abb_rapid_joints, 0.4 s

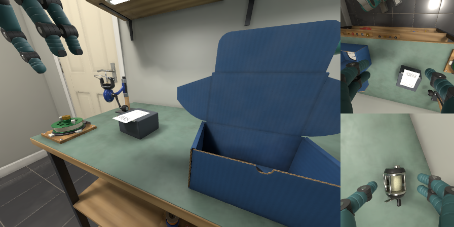R joints 91 57 -74 41 95 -69 47, 688 -411 845, 23 4 -97, 71 -69 14, 71, tips 0 -45 146, 12 44 147, -12 44 147. L joints 90 87 -46 126 110 -84 -51, 405 201 1036, 11 -28 -95, 43 88 -21, 99, tips 0 59 145, 12 -57 146, -12 -57 147. Torso joints 434. Base. Head 0 20. Camera 196 0 1010, 94 0 -34, 0 -100 0
T_ROB_R: MoveAbsJ [91.1,57.1,-73.6,41.4,95.1,-68.7,47.1], vmax, fine, tool0;
T_ROB_R: g_MoveTo 71.2;
T_ROB_R: Set_thumb [0.0,-44.6,145.8];
T_ROB_R: Set_index [11.5,43.5,146.7];
T_ROB_R: Set_middle [-11.5,43.9,146.8];
T_ROB_L: MoveAbsJ [89.8,87.1,-45.7,125.5,110.0,-83.6,-50.8], vmax, fine, tool0;
T_ROB_L: g_MoveTo 98.7;
T_ROB_L: Set_thumb [0.0,58.8,145.4];
T_ROB_L: Set_index [11.5,-57.1,146.4];
T_ROB_L: Set_middle [-11.5,-56.9,146.7];
Set_torso [433.7];
Set_base [0.0,0.0,0.0];
Set_head [0.1,20.0];

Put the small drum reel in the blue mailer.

T_ROB_R: MoveAbsJ [88.2,55.1,-73.0,39.4,94.5,-65.9,47.3], vmax, fine, tool0;
T_ROB_R: g_MoveTo 58.9;
T_ROB_R: Set_thumb [0.0,-38.2,145.8];
T_ROB_R: Set_index [11.5,36.1,146.7];
T_ROB_R: Set_middle [-11.5,36.5,146.8];
T_ROB_L: g_MoveTo 99.2;
T_ROB_L: Set_index [11.5,-57.4,146.4];
T_ROB_L: Set_middle [-11.5,-57.2,146.6];
Set_base [0.1,0.1,0.0];
